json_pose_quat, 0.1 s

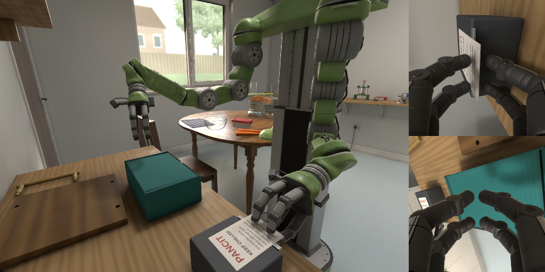R 643 -84 186, 17 59 -79, -22 -76 -62, 4, tips 19 -10 147, 18 10 147, -18 10 147, -18 -10 147. L 530 334 75, 95 2 -32, -32 0 -95, 15, tips 19 16 146, 18 -14 146, -18 -15 146, -18 15 146. Base. Camera 785 536 352, -50 -82 -28, -85 53 -4
{"right": {"position": [0.643, -0.084, 0.186], "rotation": [0.322, -0.936, 0.133, -0.045], "gripper": 0.004, "thumb": [0.019, -0.010, 0.147], "index": [0.018, 0.010, 0.147], "middle": [-0.018, 0.010, 0.147], "ring": [-0.018, -0.010, 0.147]}, "left": {"position": [0.530, 0.334, 0.075], "rotation": [0.420, -0.579, 0.567, -0.408], "gripper": 0.015, "thumb": [0.019, 0.016, 0.146], "index": [0.018, -0.014, 0.146], "middle": [-0.018, -0.015, 0.146], "ring": [-0.018, 0.015, 0.146]}, "base": [0.000, 0.000, 0.000]}

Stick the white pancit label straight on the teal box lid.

{"right": {"position": [0.642, -0.085, 0.186], "middle": [-0.018, 0.011, 0.147], "ring": [-0.018, -0.011, 0.147]}, "left": {"position": [0.530, 0.334, 0.076], "gripper": 0.010, "thumb": [0.019, 0.012, 0.147], "index": [0.018, -0.011, 0.147], "middle": [-0.018, -0.012, 0.147], "ring": [-0.018, 0.012, 0.147]}}
